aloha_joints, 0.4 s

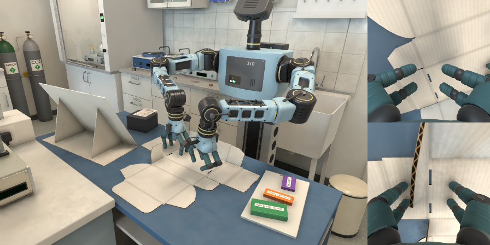R joints 85 29 -100 93 85 -78 -27, 476 -91 897, 0 0 -100, -2 100 0, 72, tips 18 -44 131, 19 43 131, -19 43 131, -19 -45 131. L joints 73 25 -75 70 80 -89 116, 555 112 925, -3 -12 -99, -29 -95 13, 37, tips 18 27 111, 19 -26 111, -19 -27 112, -19 26 112. Torso joints 719. Base. Camera 1176 582 1407, -69 -62 -38, -67 74 1
[1.279, 0.431, -1.303, 1.220, 1.388, -1.552, 2.021, 0.33, 0.018, 0.027, 0.111, 0.019, -0.026, 0.111, -0.019, -0.027, 0.112, -0.019, 0.026, 0.112, 1.490, 0.514, -1.746, 1.619, 1.488, -1.359, -0.476, 0.64, 0.018, -0.044, 0.131, 0.019, 0.043, 0.131, -0.019, 0.043, 0.131, -0.019, -0.045, 0.131, 0.719, 0.000, 0.000, 0.000]

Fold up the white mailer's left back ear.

[1.258, 0.462, -1.252, 1.150, 1.446, -1.527, 1.945, 0.19, 0.018, 0.021, 0.108, 0.019, -0.020, 0.107, -0.019, -0.020, 0.107, -0.019, 0.019, 0.107, 1.470, 0.506, -1.758, 1.600, 1.478, -1.339, -0.484, 0.65, 0.019, -0.043, 0.132, 0.019, 0.045, 0.132, -0.019, 0.045, 0.132, -0.019, -0.042, 0.132, 0.718, 0.000, 0.000, 0.000]
